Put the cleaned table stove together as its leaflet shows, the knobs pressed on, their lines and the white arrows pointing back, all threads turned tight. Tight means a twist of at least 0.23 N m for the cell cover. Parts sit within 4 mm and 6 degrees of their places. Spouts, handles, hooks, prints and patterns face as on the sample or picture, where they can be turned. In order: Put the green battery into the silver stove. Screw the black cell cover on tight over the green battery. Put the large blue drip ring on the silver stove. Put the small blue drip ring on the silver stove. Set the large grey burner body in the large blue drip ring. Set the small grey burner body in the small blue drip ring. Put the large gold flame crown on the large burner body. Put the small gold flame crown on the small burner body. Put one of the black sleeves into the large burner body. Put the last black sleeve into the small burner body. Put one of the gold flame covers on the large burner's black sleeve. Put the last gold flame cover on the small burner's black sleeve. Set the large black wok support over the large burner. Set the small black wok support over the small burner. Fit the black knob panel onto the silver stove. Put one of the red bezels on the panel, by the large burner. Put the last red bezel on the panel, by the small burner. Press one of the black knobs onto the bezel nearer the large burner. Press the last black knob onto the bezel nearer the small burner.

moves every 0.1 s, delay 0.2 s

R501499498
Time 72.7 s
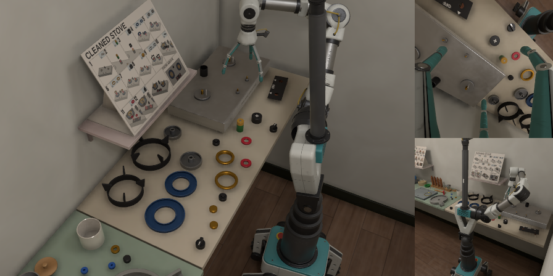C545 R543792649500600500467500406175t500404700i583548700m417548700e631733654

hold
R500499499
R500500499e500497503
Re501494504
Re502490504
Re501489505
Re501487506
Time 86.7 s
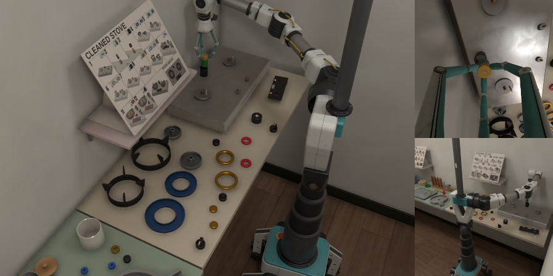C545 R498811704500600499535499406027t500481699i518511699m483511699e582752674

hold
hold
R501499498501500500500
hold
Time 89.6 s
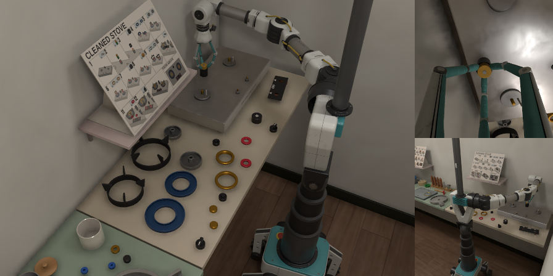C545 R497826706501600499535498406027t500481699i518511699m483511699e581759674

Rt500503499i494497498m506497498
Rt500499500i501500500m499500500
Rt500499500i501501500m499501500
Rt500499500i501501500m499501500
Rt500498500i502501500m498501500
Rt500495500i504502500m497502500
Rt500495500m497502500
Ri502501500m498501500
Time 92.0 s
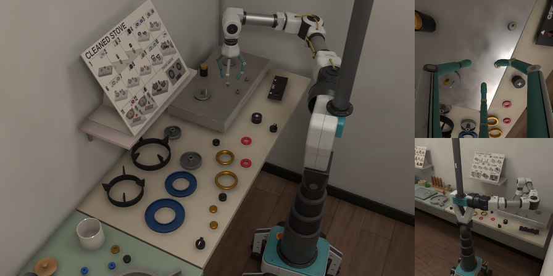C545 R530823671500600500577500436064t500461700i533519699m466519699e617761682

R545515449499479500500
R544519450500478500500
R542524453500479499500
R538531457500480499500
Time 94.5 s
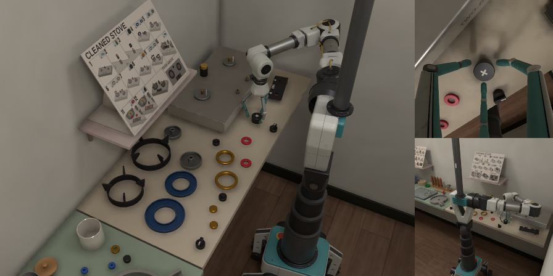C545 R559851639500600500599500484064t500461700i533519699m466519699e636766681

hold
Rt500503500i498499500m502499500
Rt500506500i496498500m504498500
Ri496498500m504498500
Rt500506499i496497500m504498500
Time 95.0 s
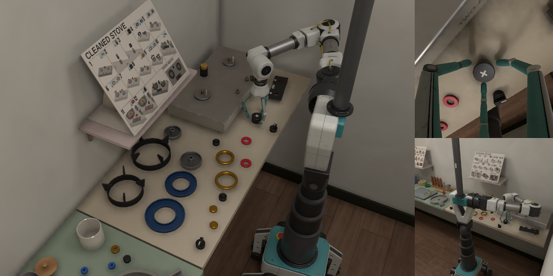C545 R559852639500600500599500483063t500462700i533519699m467519699e636766681

Rt500506500i496497500m504498500
Rt500505500i496497500m504498500
Rt500505500i496498500m504498500
Rt500501500i499500500m500499500
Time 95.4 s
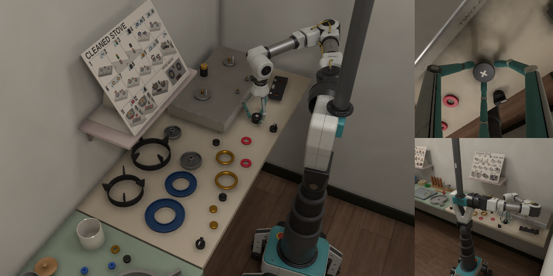C545 R559852639500600500599500484050t500470699i528516699m472516699e636766681

Rt500507498i491495498m509494498
Rt500515495i482489494m518489494
R500498498t500520493i475485491m526485491
R500491498t500519495
R499481499t500518495
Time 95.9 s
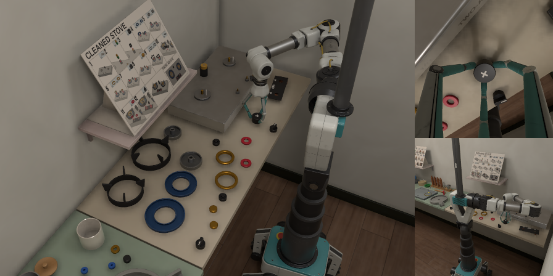C545 R559852639500600500599500484044t500474699i525515699m474515699e636766681

R495466505
R489455512
R480450522e495490502
R472451529e487490503
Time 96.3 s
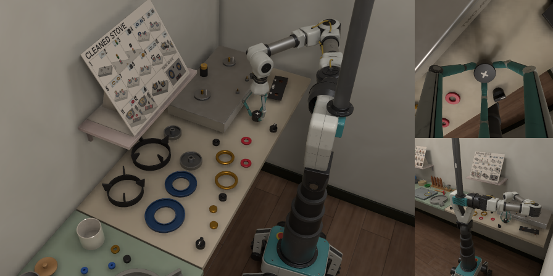C545 R559847639500600500599500484043t500475698i525514699m475516699e636765681

R466454536
R463459540
R460466544
R458472546
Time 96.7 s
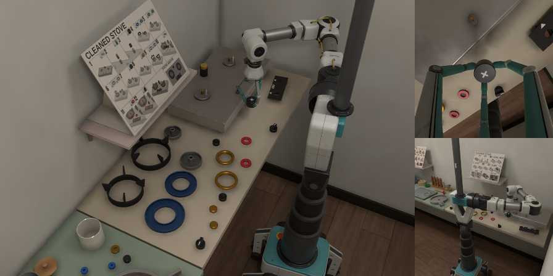C545 R551832648500600500599500483043t500475698i525514699m475516699e633762681

R456478547
R455482548
R454484549e462494500
R454484549e460491499
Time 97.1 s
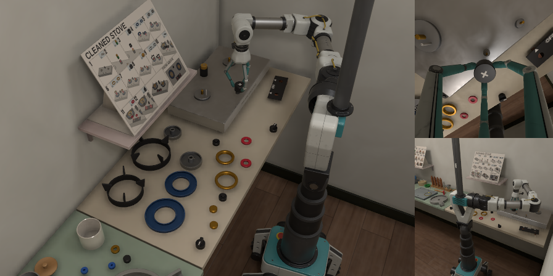C545 R537823663500600500599500484043t500475698i525514699m475516699e623761682

R455485549e457492496
R455484549t500517496i475487492m524483492e455491495
R455484549e452493492
R455486549e448491490
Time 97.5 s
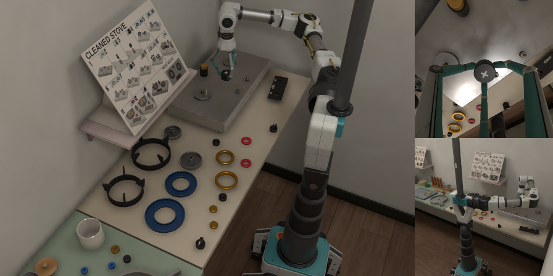C545 R522818679500600499599499484043t500475698i525514699m475516699e609758682

R455491548t500518495i477486492m525485491
R458497545
R468505535
R480512522
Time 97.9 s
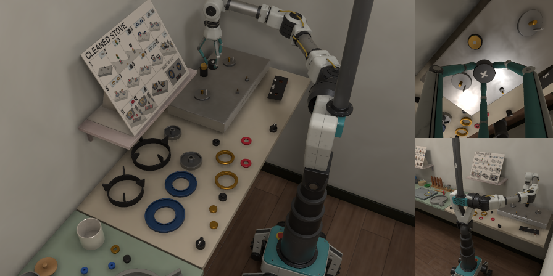C545 R506814696500600499599499484043t500474699i524515699m474515699e593755678

R491512511
hold
hold
hold
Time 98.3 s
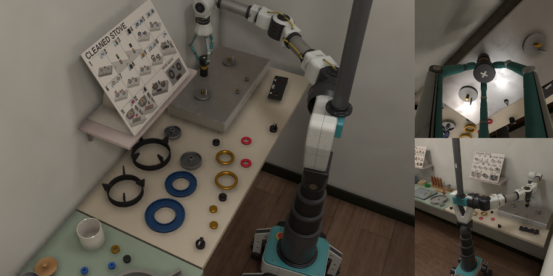C545 R498817705500600499599500483043t500474699i524514699m474515699e581755674

hold
hold
Rm526486492
R501498497
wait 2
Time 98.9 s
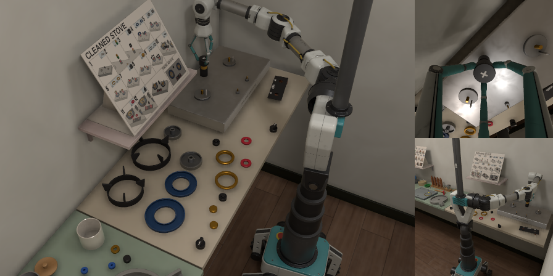C545 R497818706500600500599500484043t500474699i524514699m474515699e581756674

hold
R500500498500500499500
R500502499500500498500
R500504499
R500506499
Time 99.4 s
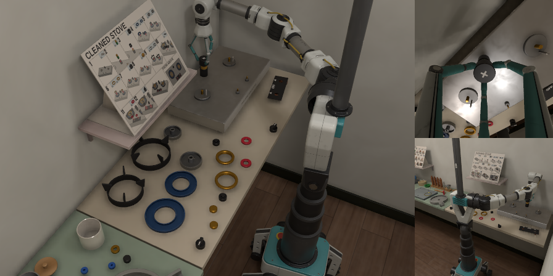C545 R497818706500600500599500484043t500474699i524514699m474515699e581755674

R501509499
R501512498
R501513498
R501511498
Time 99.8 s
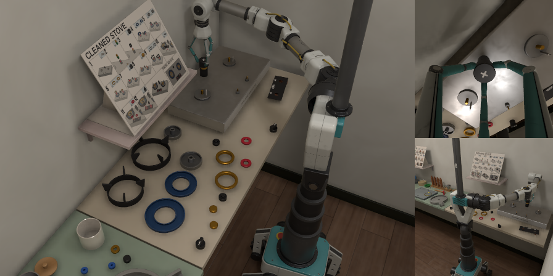C545 R497820706502600500599498483043t500474699i524514699m474515699e580756674

R501507498
hold
hold
Rm525485491
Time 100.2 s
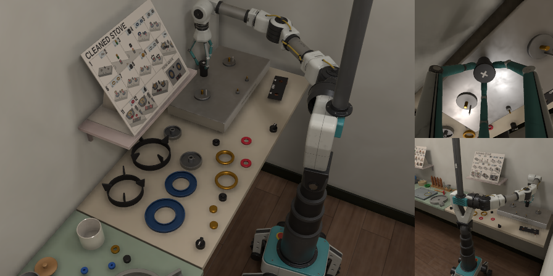C545 R497824706502600500599498484043t500474699i524514699m475515699e580758674

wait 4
R501497498
hold
hold
R502497498500522500500
R502497499500544500500
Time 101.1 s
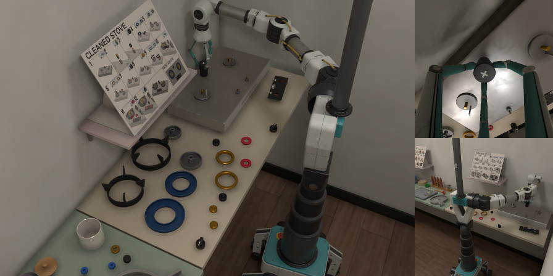C545 R497825706502600500599498484043t500474699i525514699m475515699e580758674

R502497499500561500500i475487491m524484491
R502497499500568500500
R503497498500570500500
R503497498500571500500
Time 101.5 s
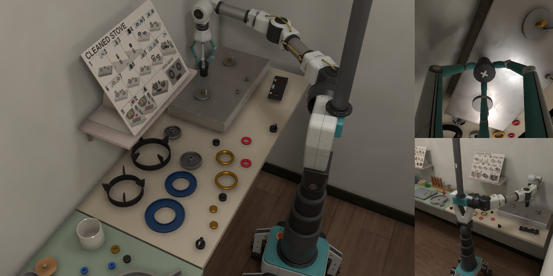C545 R497825706501600499581498441043t500474699i524514699m475515699e580759674

R503497498500571500500
R502497498500572500500
R502497497500572500500
R502497497500572500500t500517496
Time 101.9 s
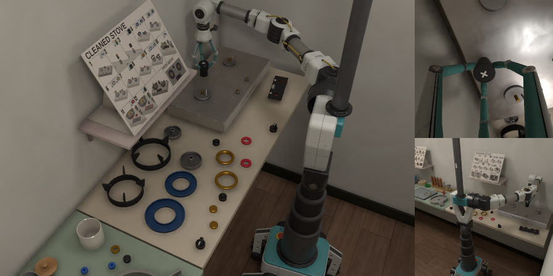C545 R498825706500600498515498401043t500474699i524514699m474515699e581759675

R502497497500571500500
R502498497500571500500
R502498497500571500500
R502498497500572500500
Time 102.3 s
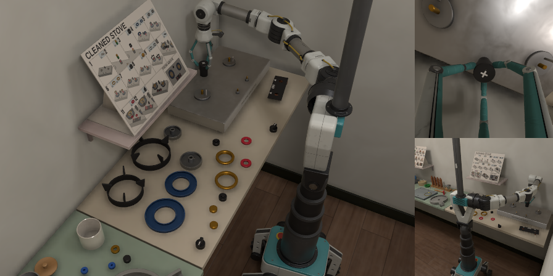C545 R498825706499600499439499421043t500474699i524514699m474515699e582760675

R502497497500572500500
R501497497500568500500e499498499
R501497497500549500500
hold
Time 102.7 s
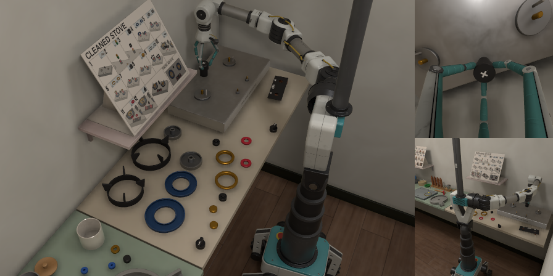C545 R498825706499600500401499489043t500474699i524514699m474515699e583760676

R502497498500511500500
hold
R502497498
hold
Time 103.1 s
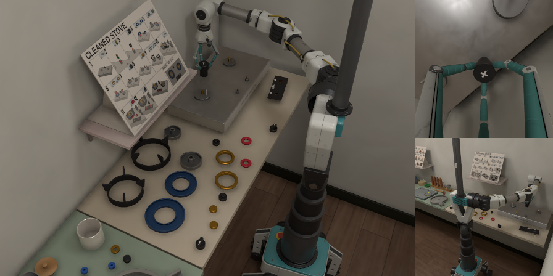C545 R498825705499600500402499521043t500474699i524514699m474515699e584759676

hold
R502497498500499500500t500509498i488493496m513492496
R502497498500497500500t500499500i500500501m500500501
R501497498500496501500i501500500m499500500
R501498498500492501500t500498500i501500500m499500500
R501498498501475500500t500498500i501500499m499500499
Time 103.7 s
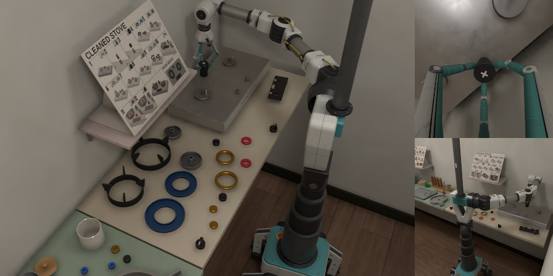C545 R498825705499600500402499521045t500473699i525515699m473516699e584759676

R501498498501456500500t500497500i502501500m498501500
R500498498501440500500t500497500i503501500m498502500
R500499499501433500500t500497500i502501500m499501500
R500499499501431500500t500497500
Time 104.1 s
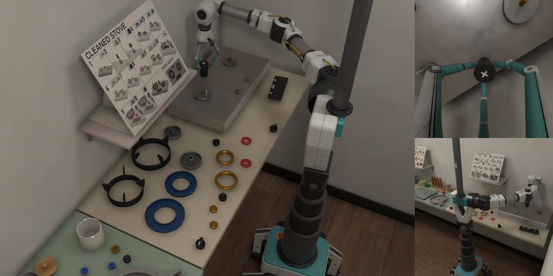C545 R498825705499600500400499498050t500470699i527516699m471516699e584759676

R500499499501430500500
R500498498501430499500
R501498498501430499500
R501498498501430500500
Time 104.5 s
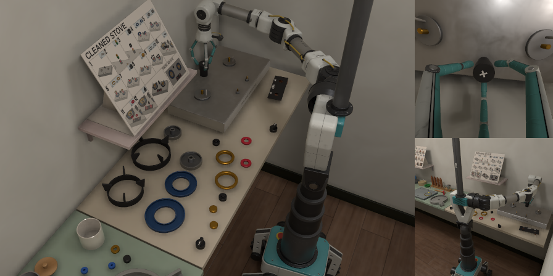C545 R498825706499600500429499430055t500466699i529517699m470517699e583760675

R501498499500430500500
R501498499500430500500
R500498499500430500500
R500498499501430500500
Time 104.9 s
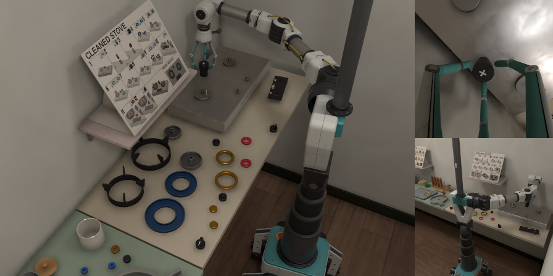C545 R498825706499600500499500400055t500466699i529517699m470517699e583760675

R500498499501430500500
R500498498501430500500
R500498498500433500500
R500499498500452500500
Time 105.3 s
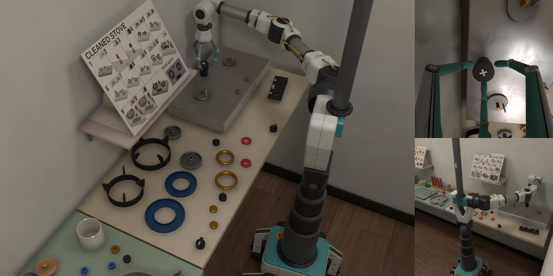C545 R498825706500600499570500429055t500466699i529517699m470517699e582759675

R501498499500473500500
hold
R501498498
hold
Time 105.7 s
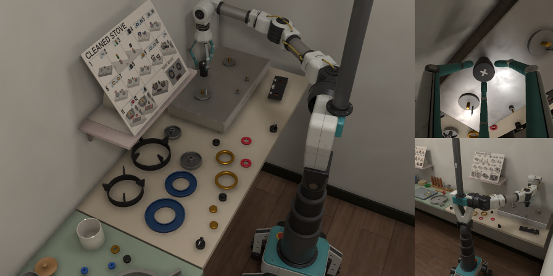C545 R497825706500600500598499480055t500466699i529517699m470517699e581759675

hold
R501499498500503500500t500504500i496497500m504497500
R501499498500505500500
R501499498500508500500t500504500i496497500m504498500
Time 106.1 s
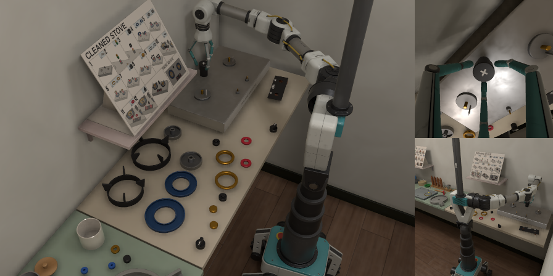C545 R497825706500600500599499483055t500466699i529517699m470517699e581759675

R501498498500511500500t500504500i496498500m504498500
R501498498500527500500t500500501i499500500m501499500
R501498498501546500500t500507498i490495497m509494497
R501499498501560500500t500515496i481489494m518489494e498499499
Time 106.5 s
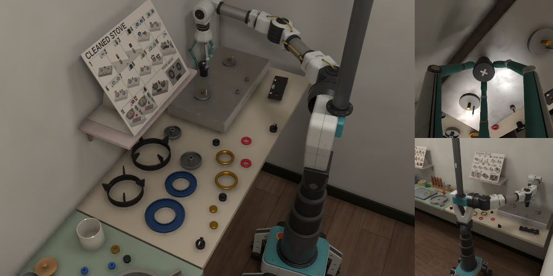C545 R497825706501600499596499473046t500470700i526514700m474515700e581759675

R501499498501566500500t500520494i475486491m524486491
R501498498500568500500
R501498498500568500500t500518495m523485492
R501498498500569499500
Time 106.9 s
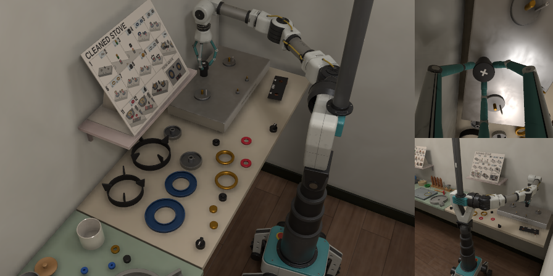C545 R497825706500600500561500421043t500472699i524514699m476515699e582759675

R501498497500569499500
R501498497501569499500
R501498497501569500500
R501498497501569500500
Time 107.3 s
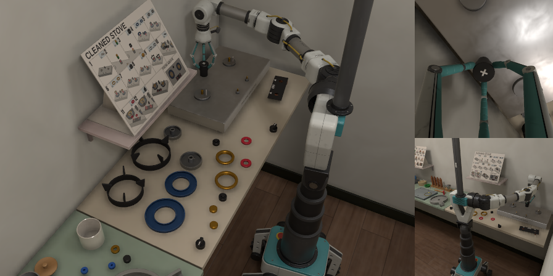C545 R497825706501600499489499401043t500472699i524514699m476514699e581759674

R501498498500569500500
R501498498500569500500
R501498498500569499500
R501498498500569499500
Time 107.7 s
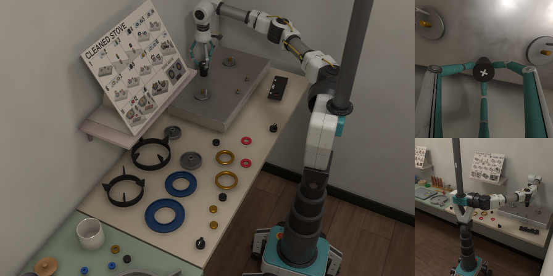C545 R497825706501600499423500437043t500472699i524514699m476514699e581760675

R501498498500565499500e496498498
R501498498500547500500
R501498498500527500500
hold
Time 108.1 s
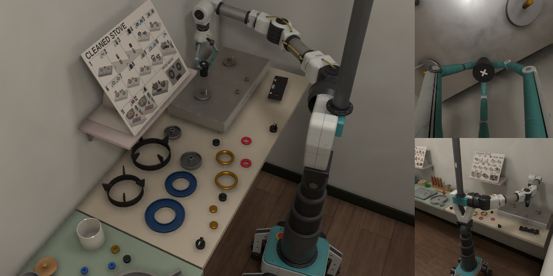C545 R497825706501600499400501506043t500472699i524514699m475514699e581760674

hold
hold
hold
R501498497500498500500t500509498i488493497m512492497
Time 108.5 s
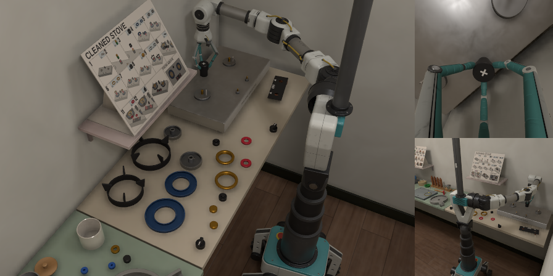C545 R497825706501600499402501522043t500472699i524514699m476514699e581759674

R501498497500497500500t500501500i500500501m500500501
R501498498500496500500t500499500i501500500m499500500
R501498498500493500500t500498500i501500500m500501500
R501498498500475500500i502500499m499501499
R501498498500456500500t500498500i502501500
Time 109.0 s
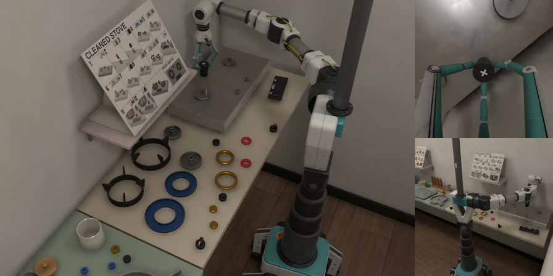C545 R497825705501600499402501519047t500470699i525515699m473515699e581759675

R501498498500440501500i502501500m499501500
R501499498500434501500i502501500
R501499499500431501500t500499500i502501500m499501500
R501499499500430501500t500499500i502501500m499501500
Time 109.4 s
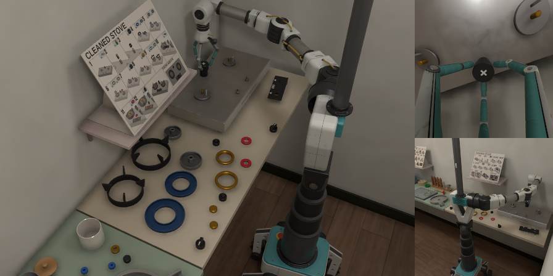C545 R497825705501600499404500471051t500468699i527516699m472516699e581759674

R501498498500430501500t500499500
R501498498500430501500
R501498498500430501500
R501498498500430501500t500499500
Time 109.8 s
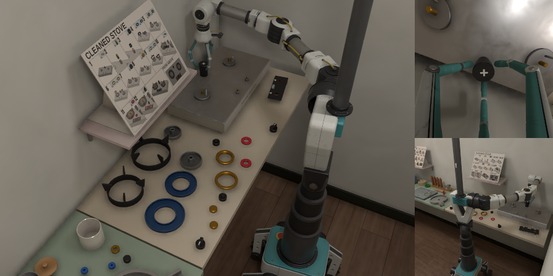C545 R497825705500600499452499412054t500467699i529517699m471517699e581759675

R501499498500430501500
R501499498500430501500
R501498499500430500500
R501498499500430500500
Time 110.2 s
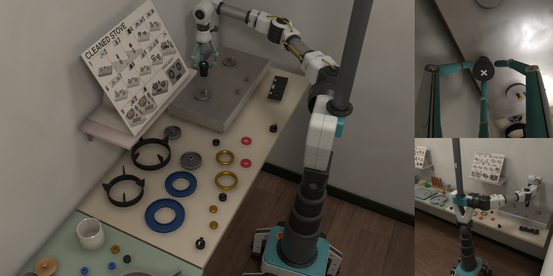C545 R497825705500600499528499404055t500466699i529517699m471517699e581760675

R500498498499430501500
R501498498499433501500
R501498498500452501500
R501498498500473501500
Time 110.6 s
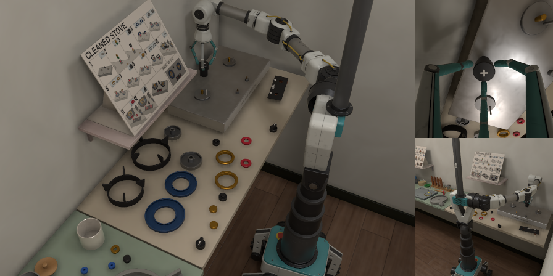C545 R497825705501600498588499452055t500466699i529517699m471517699e581760674

hold
hold
R501499499500499500500
hold
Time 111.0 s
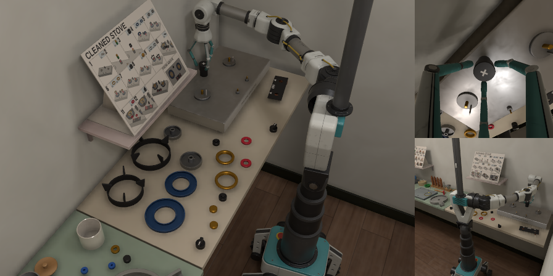C545 R497825705500600498599499483055t500466699i529517699m471517699e581760674

hold
R501498498
R501498498500502500500t500504500i496498500m503498500
R501498498500504500500
R501498498500507500500t500504500i497498500m503498500
R501498498500508500500t500504500i501500500m503498500
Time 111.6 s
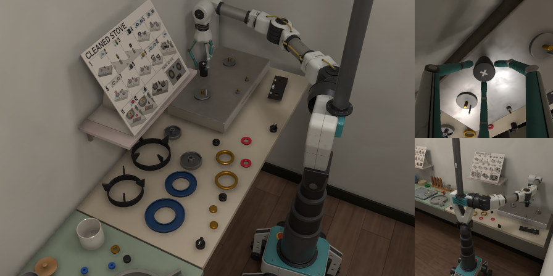C545 R497825705501600498599499483053t500467699i528516699m472517699e581760674

R501498498501519500500m503498500
R501498498501537499500t500499500m504498500
R501499499501553499500t500504499i494497499m505497499
R501499499500563499500t500512497i484492496m513492496
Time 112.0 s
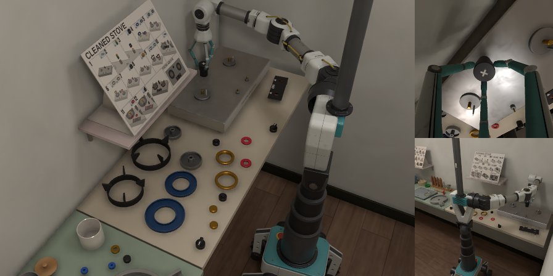C545 R497825705500600498596499473047t500471699i528515699m475515699e581760674

R501499499500567499500t500520495i476487493m521487493
R501499499500569498500t500519495i476486493m523486492e496498497
R501499498500569498500
R501498498501570498500
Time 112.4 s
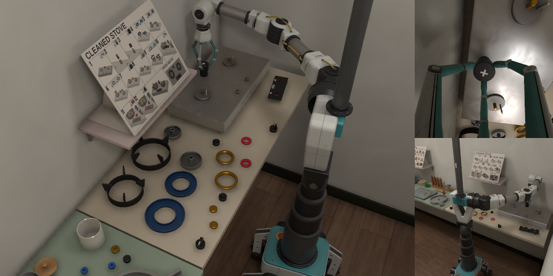C545 R497825706500600498561498421043t500472699i526515699m476514699e581760674

R501499498501569498500
R502499498501569498500i477487492
R502499498500569499500
R502498498500570499500
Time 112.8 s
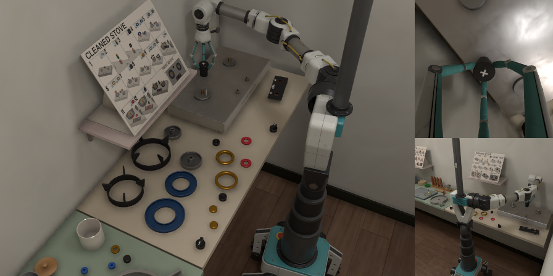C545 R497825706501600498488498401043t500472699i525514699m476513699e580759674

R502498498500570499500
R502499498500569498500
R502499498500569498500
R502498497500569498500
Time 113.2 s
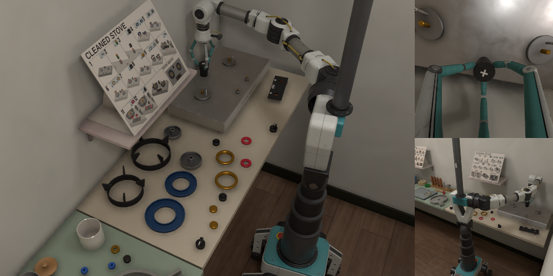C545 R497825706500600498422499438043t500472699i525514699m476513699e581760674

R501498497500558498500
R501498497500537499500i478485492
hold
hold
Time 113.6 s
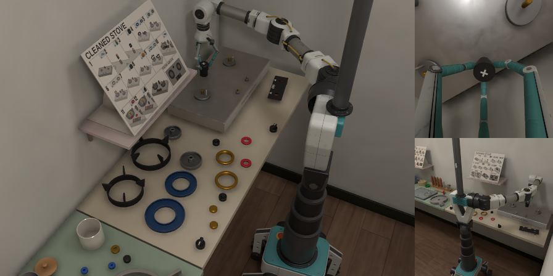C545 R498826706501600498400501508043t500473699i525515699m476514699e581760674

R501498498500502500500
hold
hold
R501498497500498500500t500514497i483489495m517489495
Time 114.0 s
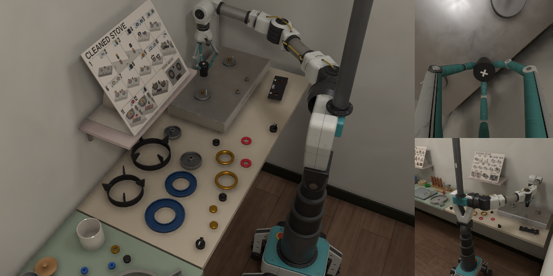C545 R498826706501600498403501523043t500473699i526514699m476514699e581760674

R501498497500497500500t500505499i494496499m506496499
R501498497500496500500t500499500i501500500m500501500
R501498498499492500500t500499500i501500500m499501500
R501499498499475500500t500498500i502500500m499501500
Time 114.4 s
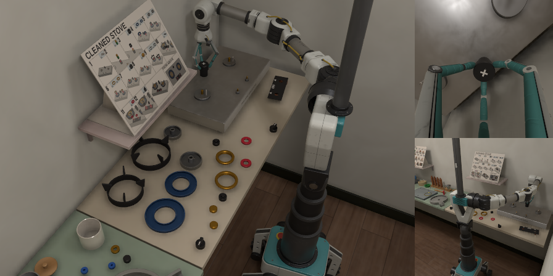C545 R497826706500600498402501522045t500472699i526515699m475514699e581760674

R501499498500455501500t500498500i502501500m499501500
R501499498500440501500t500497500i503501500m498501500
R501498498500433502500t500498500i501501500m499502500
R501498498500431502500m499502500
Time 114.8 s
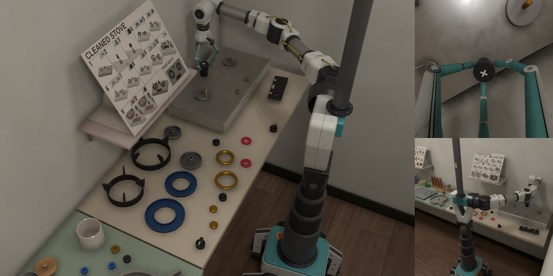C545 R498826706501600497400500490050t500469699i528516699m473515699e581760674

R501498498500430502500t500499500m499501500
R501498498500430501500
R501499499500429501500i500501500m499500500
R501499498500429501500
